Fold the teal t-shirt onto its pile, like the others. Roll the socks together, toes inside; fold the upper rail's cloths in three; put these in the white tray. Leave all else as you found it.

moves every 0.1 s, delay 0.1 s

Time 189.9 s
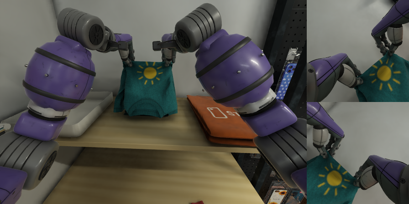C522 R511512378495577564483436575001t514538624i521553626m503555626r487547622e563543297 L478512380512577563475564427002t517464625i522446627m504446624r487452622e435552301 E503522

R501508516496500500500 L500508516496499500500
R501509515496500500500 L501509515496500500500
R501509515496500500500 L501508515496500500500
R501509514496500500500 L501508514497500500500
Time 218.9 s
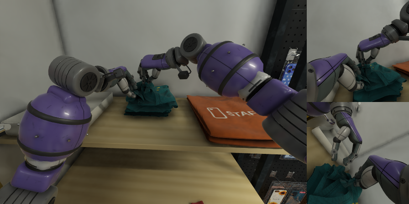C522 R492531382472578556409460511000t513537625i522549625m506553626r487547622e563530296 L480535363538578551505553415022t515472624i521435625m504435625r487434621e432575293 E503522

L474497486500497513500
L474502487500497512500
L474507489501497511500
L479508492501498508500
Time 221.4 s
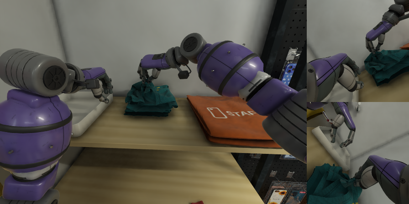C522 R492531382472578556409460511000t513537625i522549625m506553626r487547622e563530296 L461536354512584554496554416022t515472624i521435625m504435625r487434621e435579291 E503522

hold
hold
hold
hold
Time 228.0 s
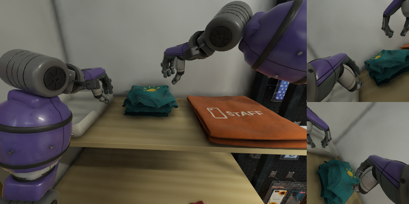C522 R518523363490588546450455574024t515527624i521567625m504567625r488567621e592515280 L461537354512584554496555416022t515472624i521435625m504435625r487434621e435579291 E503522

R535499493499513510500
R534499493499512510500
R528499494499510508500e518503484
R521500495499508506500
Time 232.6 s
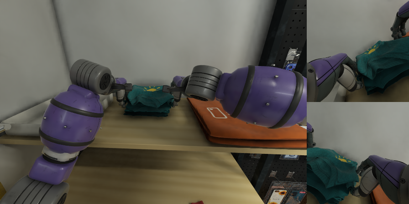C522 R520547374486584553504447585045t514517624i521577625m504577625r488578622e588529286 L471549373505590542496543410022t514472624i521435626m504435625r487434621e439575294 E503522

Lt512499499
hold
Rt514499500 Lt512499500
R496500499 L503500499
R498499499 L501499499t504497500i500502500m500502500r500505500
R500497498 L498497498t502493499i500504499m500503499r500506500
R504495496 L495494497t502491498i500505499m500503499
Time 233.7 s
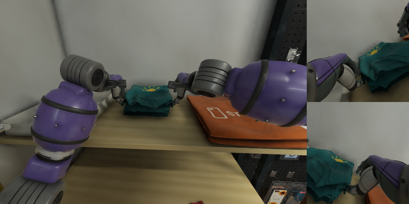C522 R523542371488584553504447585046t527516624i521577625m504577625r488578622e591528284 L467545371505590544496544410012t516465623i521439624m504438625r487441622e437574294 E503522

R511478483500504494500t491500500 L495482487505500501500
R510478484499504494500t495500500 L496482487505500501500i500497501
R510479485499503494500 L496483488505499501500
R508484487500503495500 L497486490504499501500m500499500
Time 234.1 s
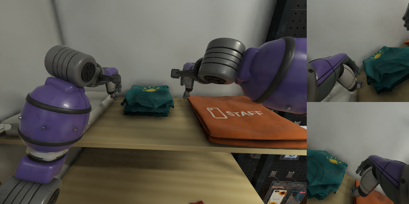C522 R528533364498585553504447585046t516516624i521577625m504577625r488578622e593521281 L466538366503586550495550414022t515471625i521435626m504435625r487434622e435573295 E503522

R506489491500502497500 L498490492
R503494496 L499495496501500500500
hold
hold
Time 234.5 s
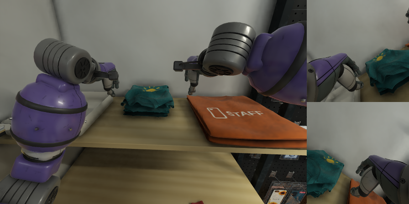C522 R531529361502585553504447585046t515516624i521577625m504577625r488578622e594518279 L465534363503585553496553415022t515472625i521435626m504435625r487434622e435572295 E503522

hold
hold
B498497500
B494492500
B490485500
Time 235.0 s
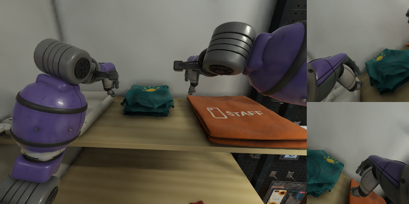C522 R531529361502585553504447585046t515516624i521577625m504577625r488578622e594518279 L465534363503585553496553415022t515472625i521435626m504434625r487434622e435572295 E503522

B487480501
B484475501
B481471501
B479468500
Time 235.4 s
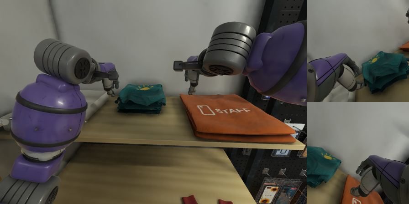C522 R531529361502585553504447585046t515516624i521577625m504577625r488578622e593518280 L465534363503585553496553415022t515472625i521435626m504434625r487434622e433572296 E503522

B477465501
B476463501
B475463501
B475463500
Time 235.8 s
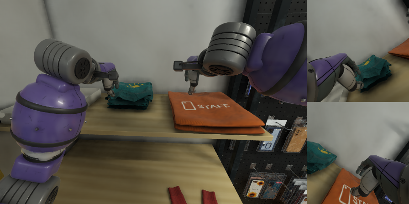C522 R531529361502585553504447585046t515516624i521577625m504577625r488578622e592518281 L465534363503585553496553415022t515472625i521435626m504434625r487434622e433572296 E503522

B476464501
B478466501
L500500501 B480468501
B482471501
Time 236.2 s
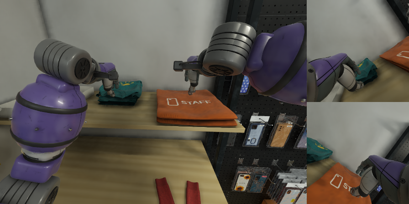C522 R531529361502585553504447585046t515516624i521577625m504577625r488578622e592518281 L465534363503585553496553415022t515472625i521435626m504434625r487434622e433572296 E503522

B484476501
B488482500
B491487500
B495493500
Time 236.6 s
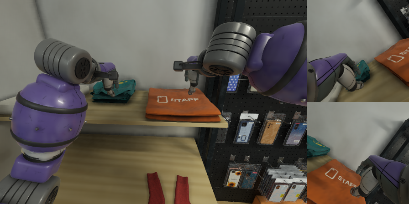C522 R530529361502585553504447585046t515516624i521577625m504577625r488578622e593518280 L465534363502585553496553415022t515472625i521435626m504434625r487434622e434572296 E503522

hold
hold
hold
hold
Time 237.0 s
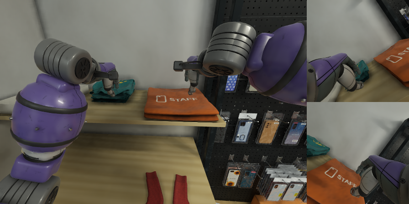C522 R531529361502585553504447585046t515516624i521577625m504577625r488578622e594518279 L465534363503585553496553415022t515472625i521435626m504434625r487434622e435572295 E503522

hold
E500501
E497515
E492537
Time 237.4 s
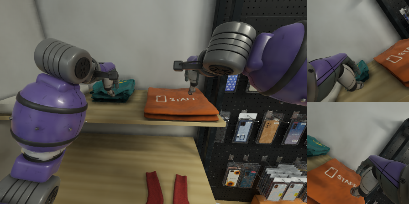C522 R530529361502585553504447585046t515516624i521577625m504577625r488578622e594518279 L465534363503585553496553415022t515472625i521435626m504434625r487434622e435572295 E503522

E488556
E488556
hold
hold
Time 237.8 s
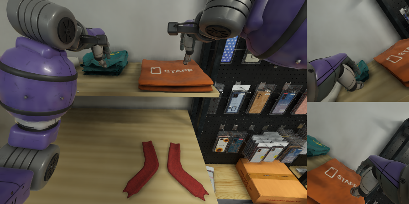C535 R524524363500585553500447585046t515516624i521577625m504577625r488578622e592513285 L458529362500585553500553415022t515472625i521435626m504434625r487434622e432567293 E500535

hold
hold
hold
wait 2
R503502490498498500500t500505500i500496500m500495500r500496500 L502501491498501500500t500501500i500498500m500499500r500499500
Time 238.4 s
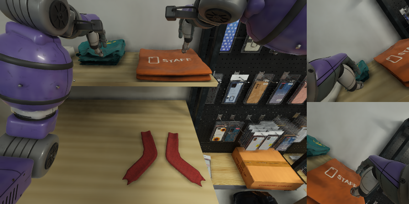C536 R524524364499585553500447585046t515516624i521577625m504577625r488578622e591512285 L458529362500585553500553415022t515472625i521435626m504434625r487434622e431566293 E500536

R506504478496497500500t500510500i500490500m500490500r500490500 L504503480496502500500
R511507464494495499500t500505500i500498500m500499500r500494500 L508505467494504500500m500499500
R514511455492492499500t501514497i500493499m500497499r500494500 L510509460492506501500
R516519456491490498500t500502500i500497500m500496500e530506473 L512517461492508502500e497507496
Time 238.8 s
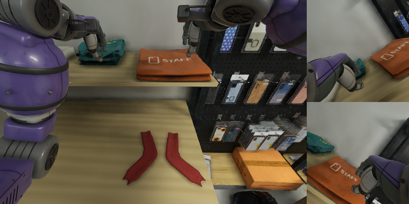C536 R527527350496589546493454588031t515525624i521571625m504572625r488570622e600514279 L461531350502589546495546412025t515473625i521433626m504433625r487433622e432567292 E500536

R515527464491489497500t500504500i500497500m500497500 L513525468492509503500e486509491
R514537476492486494500t501513497i500492498m500495499 L512535479493511505500e473511484
R513544485494484493500t500499500i500499500m500499500 L512542489495513506500e465512478
R514549491494483492500t500507498i500495499m500496499 L513548494496514506500e472519476
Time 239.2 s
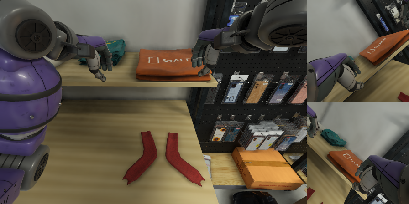C536 R533539339495593537476463590015t516535623i521564624m504567625r488567622e608518271 L465542341503592539482539410025t515473625i521433626m504433625r487433622e426571289 E500536

R514550494494483492500t499492502i500503501m500500501 L514550496496514506500
R514550495494483492500 L515550498496515506500
R513550494494483493500 L516548499497514506500
R512547493495482493500 L517545499498514507500
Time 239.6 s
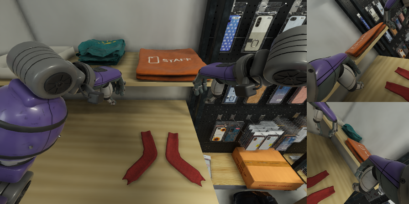C536 R538560336498596528451475583022t515529624i521566625m504566625r488567622e615527264 L471562339502594533460531414025t515473625i521433626m504433625r487433622e418579279 E500536

R510541493497482494500 L518540499500514506500
R507534492498482495500t500499500 L519534500503514505500
R506529492498481495500e503504494 L519530500505513505500
R506525492498481495500e502502496 L520526500506513505500
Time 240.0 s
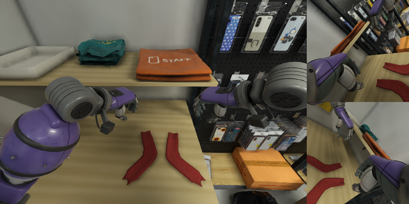C536 R542576332499597524429483568024t515527624i521566625m504566625r488567622e618533259 L479579338500594535441528424025t515473625i521433626m504433625r487433622e417586272 E500536

R506525492499481496500e501504497 L521526501506514505500
R505525492499481496500 L522525502507513505500
R505526491499480496500 L522526502507513505500
R505526491499481496500 L522527501506514505500
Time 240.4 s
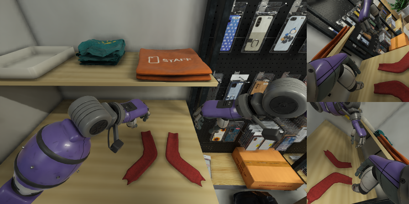C536 R544587329499598521412489546024t515527624i521566625m504566625r488567622e619534257 L488589339500590544426529440025t515473625i521433626m504433625r487433622e418590268 E500536

R505525491499481496500 L521526501506514505500
R505525491499481495500 L521526501506513505500
R504525491499481495500 L521525501506513505500
R504524492498481496500 L521524503506513505500
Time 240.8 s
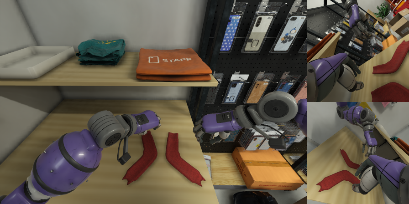C536 R547599324500598519402496517024t515527624i521566625m504566625r488567622e618538259 L498601340503585552412527461025t515473625i521433626m504433625r487433622e420592266 E500536

R503524492498481496500 L522524505506513505500
R501526492499480496500 L525525509506514506500
R500527492499481496500 L527526514506515508500
R499528493499481496500e490508515 L531526521505515509500
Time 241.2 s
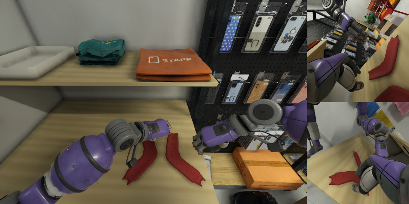C536 R547608321500598517400501492024t515527624i521566625m504566625r488567622e616541262 L507610343506582558405522479025t515473625i521433626m504433625r487433622e422592268 E500536

R497530493498481497500e488508517 L534526527504515510500
R495531494498481497500 L536525531505515511500
R494528495498483497500 L534524531505514510500
R494523495499486497500 L529520526504512509500
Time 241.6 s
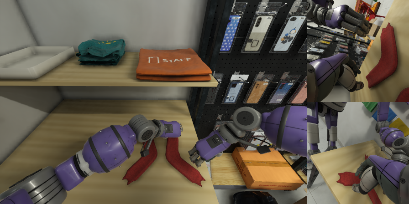C536 R546621318500599515406505466024t515527624i521566625m504566625r488567622e611545268 L521622355507578562400508501025t515473625i521433626m504433625r487433622e434587280 E500536

R496516496499490498500 L521514519503508506500
R498508498500494499500 L511507509501505503500
hold
R500500500
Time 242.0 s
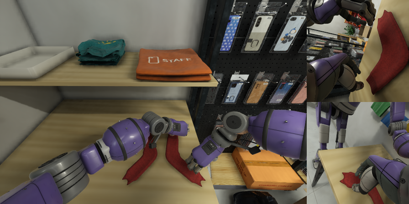C536 R544626317500599514412506454024t515527624i521566625m504566625r488567622e607549273 L528627362507577563401500512025t515473625i521433626m504433625r487433622e447581287 E500536

L500500500
hold
hold
hold
hold
